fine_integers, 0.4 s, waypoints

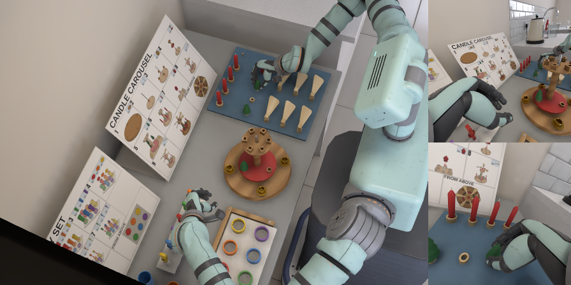R 456 -287 843, 22 36 -91, 86 -51 0, 16, tips 13 23 105, 18 51 106, 3 51 106. L 424 198 991, -34 -51 -79, -84 55 1, 16, tips 13 -25 105, 18 -54 105, 3 -53 105. Base. Camera 105 699 2453, 23 -41 -89, -93 -35 -8
45596,-28721,84270,-24976,-14303,-5535,1575,1294,2267,10476,1795,5083,10607,325,5122,10580,42406,19751,99076,12081,-22214,4054,1619,1276,-2482,10476,1774,-5373,10531,335,-5350,10500,0,0,0

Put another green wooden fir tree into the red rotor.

45566,-28689,84792,-24908,-14373,-5458,64,1342,3560,10129,1678,4223,10267,368,4714,10318,42357,19724,99101,12078,-22210,4060,1658,1283,-2475,10471,1773,-5308,10579,334,-5338,10494,12,-2,8
